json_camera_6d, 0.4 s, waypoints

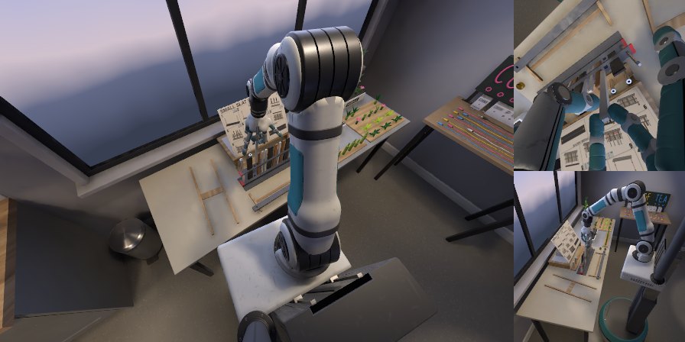R 6 -140 860, 0 55 83, -55 -70 46, 15, tips 0 -13 142, 89 -29 145, 12 12 145, -12 10 144, -100 -33 140. Base. Camera 1015, 0 -55 -83
{"arm": {"position": [0.006, -0.140, 0.860], "rotation": [-0.837, 0.457, -0.302, -0.547, -0.699, 0.461], "gripper": 0.015, "thumb": [0.000, -0.013, 0.142], "index": [0.089, -0.029, 0.145], "middle": [0.012, 0.012, 0.145], "ring": [-0.012, 0.010, 0.144], "little": [-0.100, -0.033, 0.140]}, "base": [0.000, 0.000, 0.000]}

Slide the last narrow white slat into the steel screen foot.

{"arm": {"position": [0.001, -0.134, 0.869], "rotation": [-0.837, 0.457, -0.302, -0.547, -0.699, 0.461], "gripper": 0.000, "thumb": [0.000, -0.014, 0.142], "index": [0.089, -0.029, 0.145], "middle": [0.008, 0.011, 0.143], "ring": [-0.007, 0.009, 0.142], "little": [-0.100, -0.033, 0.140]}, "base": [0.000, 0.000, 0.000]}
